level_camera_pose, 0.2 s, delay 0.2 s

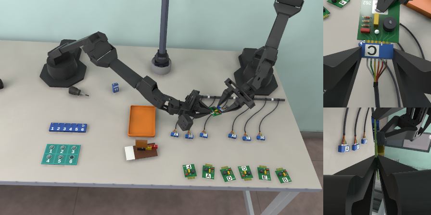R 238 845 711, 95 30 5, 29 -95 13, 0. L 296 861 747, -70 56 -43, -56 -6 83, 31. Camera 967, 5 76 65, 100 -6 0
R560711428595530505529405513000 L574715437430556457444494583031

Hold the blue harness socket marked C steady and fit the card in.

R560711428595531506529405514000 L574715436430556456444494583027
